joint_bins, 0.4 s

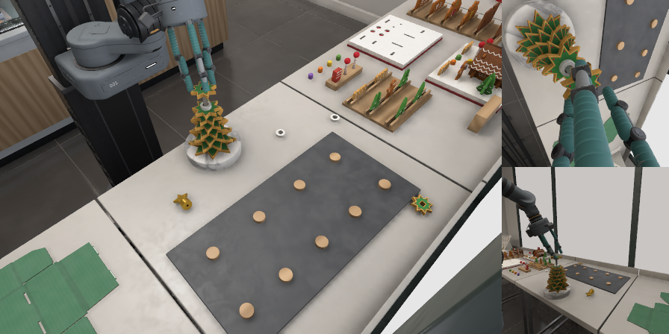R joints -47 45 -16 128 -28 51 -132, 472 77 231, 41 -16 -90, 73 65 22, 48. Torso joints 711. Base. Camera 1048 -295 725, -48 42 -77, 69 72 -3

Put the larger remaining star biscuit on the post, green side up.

127 129 129 130 128 125 131 88 128 128 128 128
